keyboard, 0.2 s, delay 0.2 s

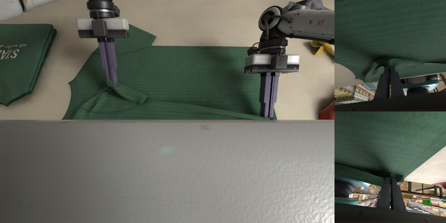R 296 444 193, 0 53 -85, 100 0 0, 3. L -175 426 303, 1 75 -67, 100 0 1, 4. Base. Head 0 66. Camera 1301, 0 91 41, 100 0 0

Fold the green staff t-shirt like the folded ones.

R> d1 f6 w2 L> f10 w3 k1
